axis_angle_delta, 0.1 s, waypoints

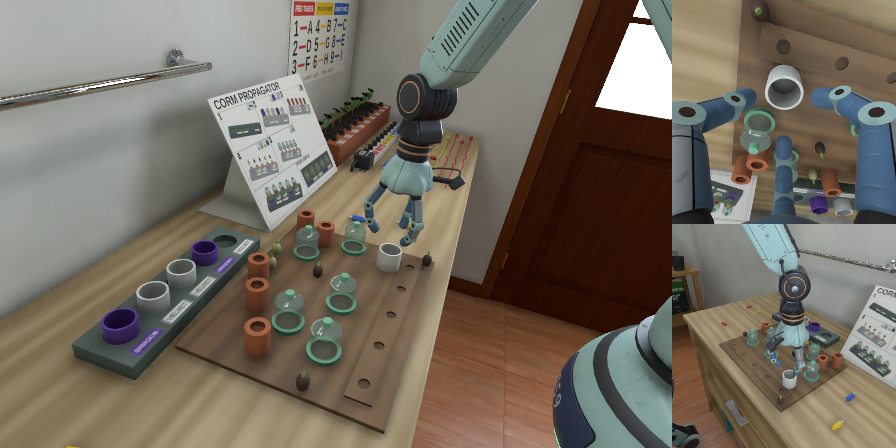R 377 -237 95, 3 0 -100, 27 96 1, 57, tips 0 -37 146, 32 18 146, -32 18 146. Base. Camera 279 454 481, 26 -83 -49, -93 -35 11

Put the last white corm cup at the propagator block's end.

position: -0.1 0.1 -1.8; gripper: 5.7; thumb: 0.0 -0.1 0.0; index: 0.0 0.0 0.0; middle: -0.1 0.0 0.0
base: 0.0 0.0 0.0
